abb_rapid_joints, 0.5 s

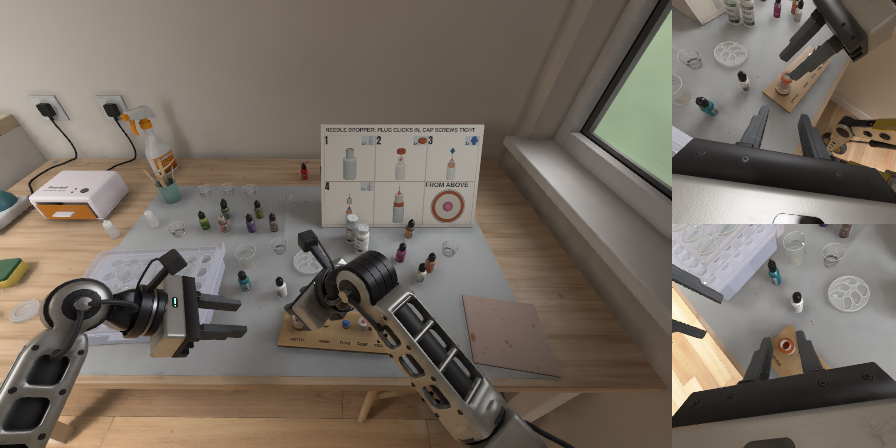R joints 24 -4 -50 93 -153 73 -15, 392 158 92, 22 58 -78, 94 -35 0, 34. L joints -23 18 24 127 -113 83 -55, 324 246 109, 46 -58 -67, -79 -61 0, 42. Torso joints 433. Base. Head 14 43. Camera 120 20 560, 71 18 -68, 24 -97 0
T_ROB_R: MoveAbsJ [24.3,-3.9,-50.5,92.9,-153.2,73.3,-14.6], vmax, fine, tool0;
T_ROB_R: g_MoveTo 33.5;
T_ROB_L: MoveAbsJ [-23.4,17.9,24.4,127.2,-113.2,82.6,-55.4], vmax, fine, tool0;
T_ROB_L: g_MoveTo 41.8;
Set_torso [433.2];
Set_base [0.0,0.0,0.0];
Set_head [13.9,42.9];

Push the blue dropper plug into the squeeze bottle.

T_ROB_R: MoveAbsJ [35.4,-2.9,-54.8,88.0,-146.3,88.1,-18.9], vmax, fine, tool0;
T_ROB_R: g_MoveTo 27.5;
Set_base [-0.1,0.0,0.0];
